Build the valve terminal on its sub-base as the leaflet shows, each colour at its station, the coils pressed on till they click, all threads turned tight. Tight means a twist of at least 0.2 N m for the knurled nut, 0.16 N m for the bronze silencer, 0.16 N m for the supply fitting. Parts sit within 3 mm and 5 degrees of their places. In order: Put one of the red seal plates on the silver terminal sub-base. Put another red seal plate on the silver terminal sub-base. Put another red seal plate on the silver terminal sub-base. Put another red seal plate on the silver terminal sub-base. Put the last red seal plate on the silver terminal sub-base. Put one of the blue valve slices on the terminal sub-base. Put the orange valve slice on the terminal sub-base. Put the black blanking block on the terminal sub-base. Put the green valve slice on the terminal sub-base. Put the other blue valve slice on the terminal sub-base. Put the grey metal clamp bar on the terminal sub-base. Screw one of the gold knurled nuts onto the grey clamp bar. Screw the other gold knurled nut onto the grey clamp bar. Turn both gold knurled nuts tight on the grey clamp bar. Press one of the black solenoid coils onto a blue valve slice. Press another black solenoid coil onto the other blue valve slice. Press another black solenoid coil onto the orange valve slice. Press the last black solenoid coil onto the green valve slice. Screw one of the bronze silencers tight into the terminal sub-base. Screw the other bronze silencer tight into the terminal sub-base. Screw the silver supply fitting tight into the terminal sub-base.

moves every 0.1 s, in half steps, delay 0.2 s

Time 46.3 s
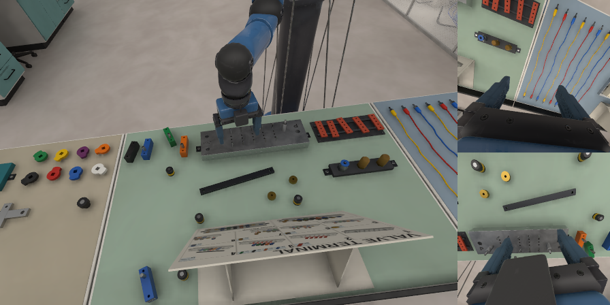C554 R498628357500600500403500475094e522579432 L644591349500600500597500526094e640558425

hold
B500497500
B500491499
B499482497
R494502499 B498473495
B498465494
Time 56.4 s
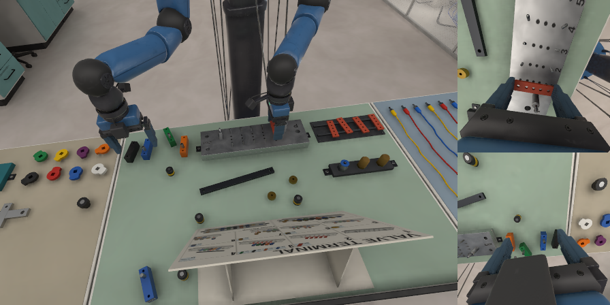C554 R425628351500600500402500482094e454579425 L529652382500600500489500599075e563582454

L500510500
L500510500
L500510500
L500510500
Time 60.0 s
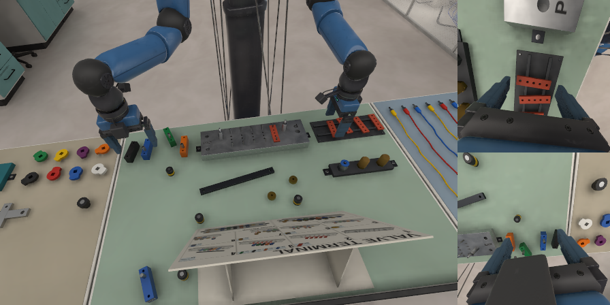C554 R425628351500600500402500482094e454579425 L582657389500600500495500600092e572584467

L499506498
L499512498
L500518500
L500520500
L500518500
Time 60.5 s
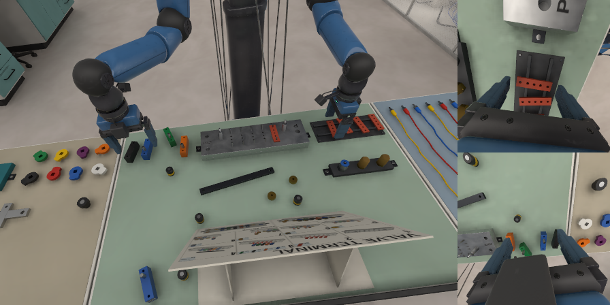C554 R425628351500600500402500482094e454579425 L582659388500600500495500600092e573584466

L500512500
hold
hold
L500500500499500498472
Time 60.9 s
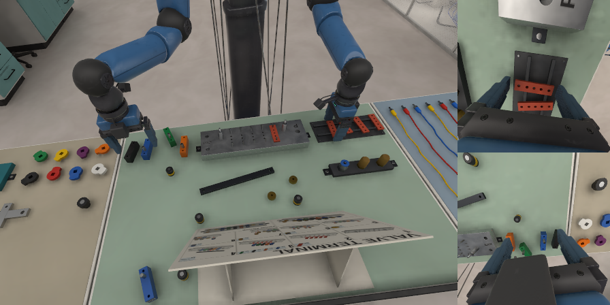C554 R425628351500600500402500482094e454579425 L582662388500600500495500600092e573584465

hold
hold
hold
hold
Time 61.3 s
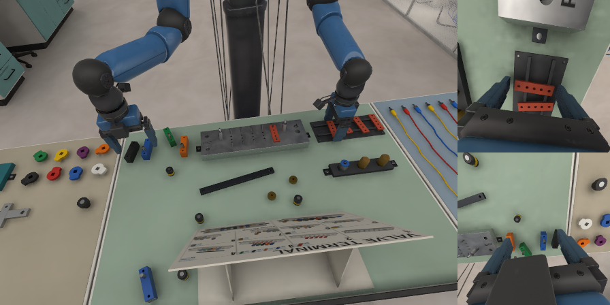C554 R425628351500600500402500482094e454579425 L582662388500600500495500600092e573584466

hold
hold
hold
L494480499
L483458497
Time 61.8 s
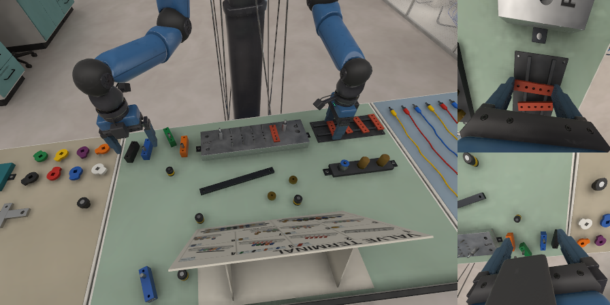C554 R425628351500600500402500482094e454579425 L582662388500600500495500600075e573584466

L452444494
L421440492501498502500
L399446488
L388456486501496502500
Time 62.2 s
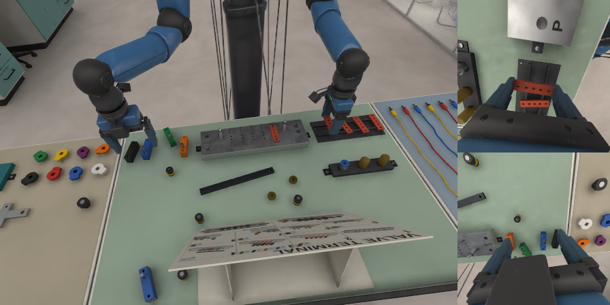C554 R425628351500600500402500482094e454579425 L574653387501600499495501600075e572585467

L382464485
L379470485500498500500
L379478485500496500500
L379484485
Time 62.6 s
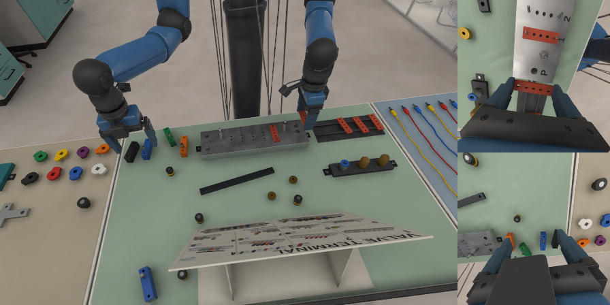C554 R425628351500600500402500482094e454579425 L550644385501600500492500600075e570584463

L390502486500498503500
L409522488500498503500
L444536493501498502500
L473538497
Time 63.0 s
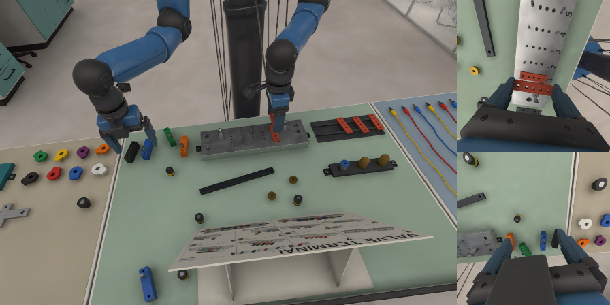C554 R425628351500600500402500482094e454579425 L525643382501600500490500600075e562582454

L492532499
L500520500
hold
L500502500
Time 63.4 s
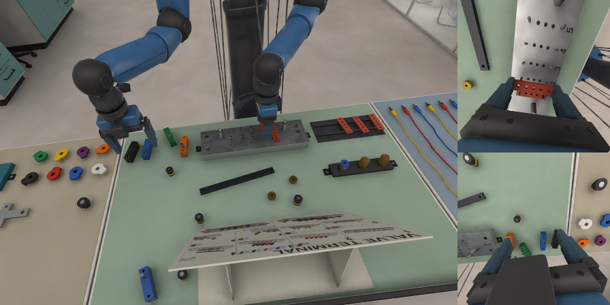C554 R425628351500600500402500482094e454579425 L520650381500600500490500599075e559581450

hold
hold
hold
L498504501
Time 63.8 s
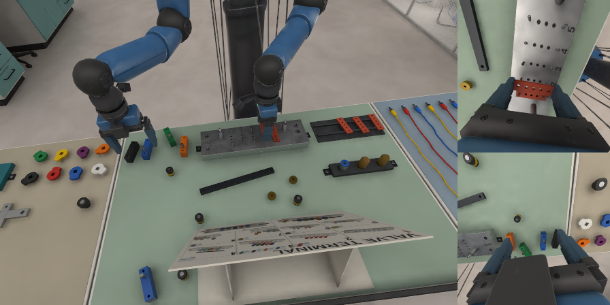C554 R425628351500600500402500482094e454579425 L520651381500600500490500599075e559581450

L497508502
L498510501
L500510500
L500510500
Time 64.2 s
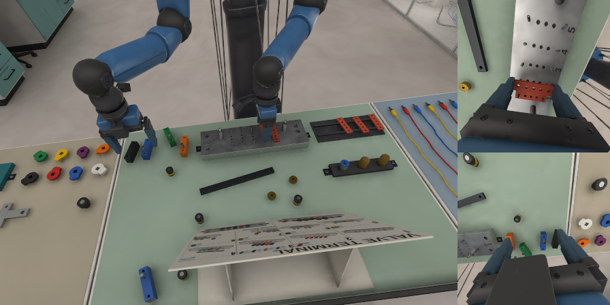C554 R425628351500600500402500482094e454579425 L519652381500600500490500599075e558581450

L501510502
L501510502
L500510500
L500510500
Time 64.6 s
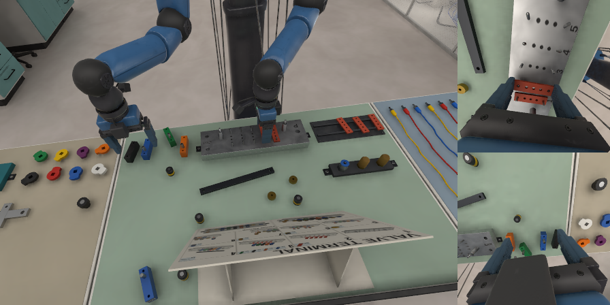C554 R425628351500600500402500482094e454579425 L519654381500600500490500599075e558581449

L500510500
L500510500
L500510500
hold
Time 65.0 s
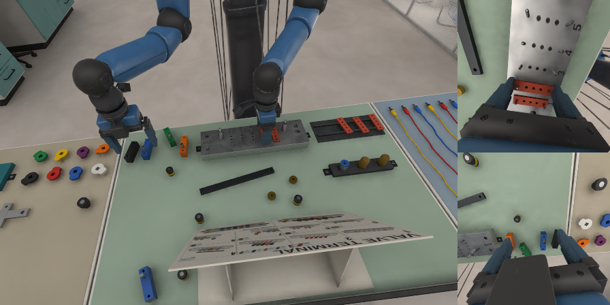C554 R425628351500600500402500482094e454579425 L519657381500600500490500599075e558580449

hold
L501502502500500500513
hold
hold
hold
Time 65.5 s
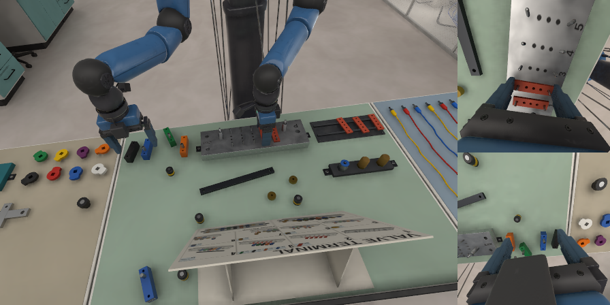C554 R425628351500600500402500482094e454579425 L519658381500600500490500599075e558580449

hold
hold
L507482503
L522466504500498500504
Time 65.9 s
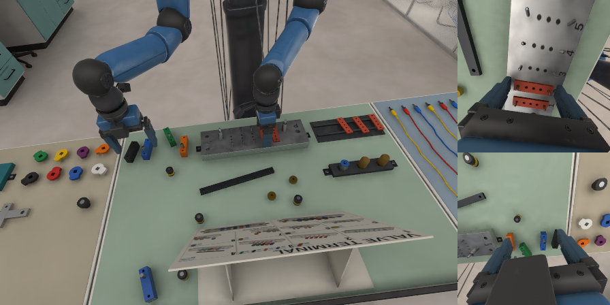C554 R425628351500600500402500482094e454579425 L519658381500600500489500599088e558580449

L559468507
L594480515500496500500
L616490519500494500500
L626500519500492500500
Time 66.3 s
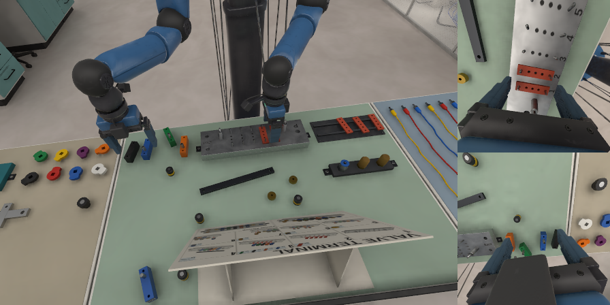C554 R425628351500600500402500482094e454579425 L528652382500600500488500599088e561582453

L629504520500492500500
L626506519500492497500
L626506519500492497500
L625504518499492498500
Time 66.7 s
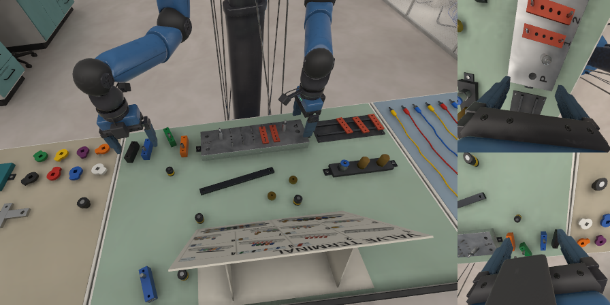C554 R425628351500600500402500482094e454579425 L556652386499600500482500598092e570584464

L620504518499494498500
L612506517500494497500
L585510514
L557514509
